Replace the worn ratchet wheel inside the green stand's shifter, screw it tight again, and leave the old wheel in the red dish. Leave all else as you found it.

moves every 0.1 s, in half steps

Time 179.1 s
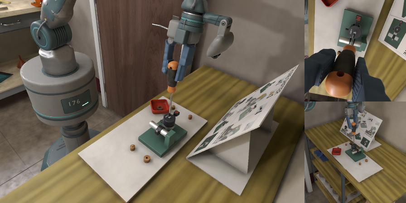C538 R520583380486597481573497431032e448508441

R500496508500384500500
R498496508500384500500
R494496508500384500500
R493496509500384502500
R491496507502382502500
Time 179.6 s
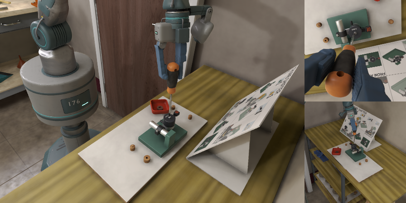C538 R520583383511597480592498539032e436499446

R490496505501384503500
R488496505500388500500
R489496503500386500500
R487498502501384502500
R488500499499382503500
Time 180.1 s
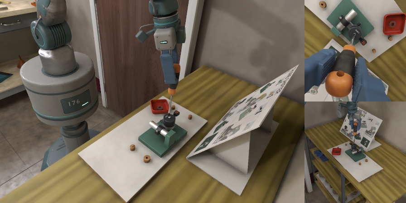C538 R518583383523597500512497599032e431498443

R489498498498382500500
R490496498500384500500
R491496496500384500500
R492498492499382502500
R493500493499382502500
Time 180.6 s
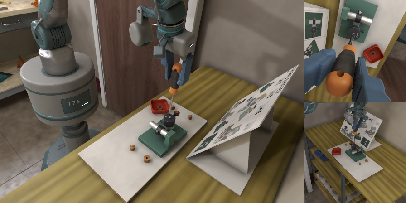C538 R516582382511597520419497559032e438505433

R496500493499384501500
R499498494500384500500
R499496496500406500500
R498498496500436500500
R498496500500466498500
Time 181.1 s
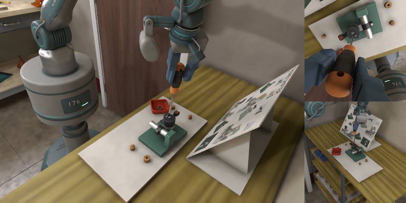C538 R516583380493597522402497482032e448515428

hold
hold
R500498502
R501498504
R501498504
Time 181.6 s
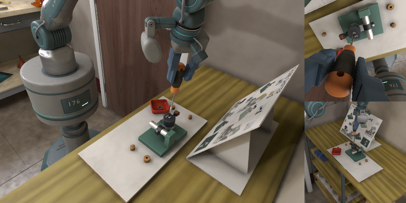C538 R517583381493597522402497480032e448515428

hold
hold
R498500502
R498506502
R500510502
R498510500498502500500
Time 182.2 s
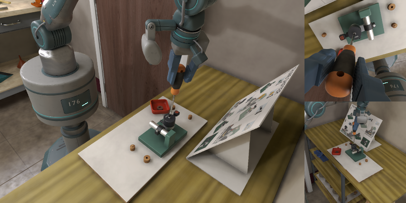C538 R517584381493597522402497480032e449515428

R498506502500516500500
R498504502500536500500
R497504506500570500500
R497504508498598500500
R496504508498614500500
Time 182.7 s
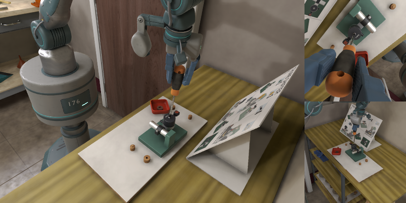C538 R517584382506597522406498535032e444511430

R500504506500618500500
R502504504500618500500
R503504503500618500500
R503504503500618500500
R504504502499618502500
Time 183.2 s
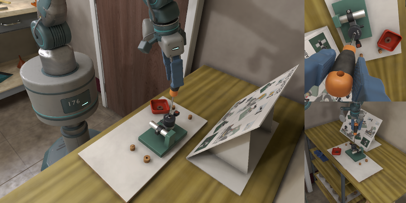C538 R518584383523597506486497599032e434501438

R504504499499618502500
R504504498500618502500
R503504495498616500500
R502504495498614501500
R501504494498614501500
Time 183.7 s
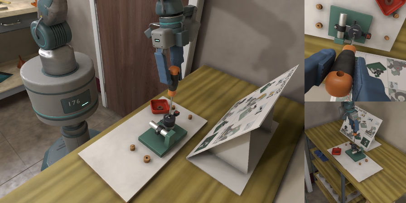C538 R520585383516597484579497562032e433498445

R501502493500616500500
R498502492500616500500
R497502492500618500500
R495502491498618500500
R494502492498618500500
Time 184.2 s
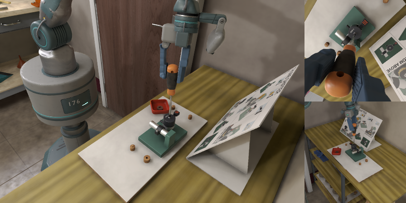C538 R521585381493597478593498462032e443504444

R492502492499618498500
R490502494499618498500
R489504493499618498500
R491504495497614500500
R490504498498588499500
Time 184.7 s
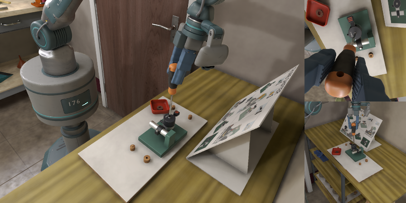C538 R519585379477597495515499401032e454515435

R492502498496558499500
R494502499496530500500
hold
hold
R496494498
